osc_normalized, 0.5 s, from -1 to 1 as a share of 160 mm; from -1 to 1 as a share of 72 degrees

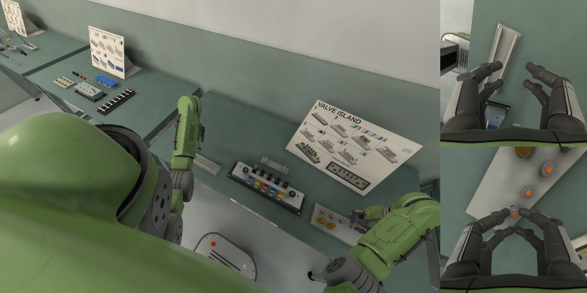R 492 -396 48, 0 0 -100, 76 65 0, 13, tips 18 -13 147, 18 16 147, -18 9 144, -18 -7 144. L 454 393 101, 0 0 -100, 93 36 0, 38, tips 18 27 147, 18 -27 147, -18 -27 147, -18 27 147. Base. Camera 95 37 783, 49 30 -82, 52 -86 0

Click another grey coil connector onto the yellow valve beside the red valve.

[0.008, 0.445, 0.238, 0.000, 0.000, 0.000, 1.00, 0.000, 0.000, 0.000, 0.000, 0.000, 0.000, 0.000, 0.000, 0.000, 0.000, 0.000, 0.000, 0.000, 0.000, 0.000, 0.000, 0.000, 0.000, 0.39, 0.000, 0.000, 0.000, 0.000, 0.000, 0.000, 0.000, 0.000, 0.000, 0.000, 0.000, 0.000, 0.000, 0.000, 0.000]
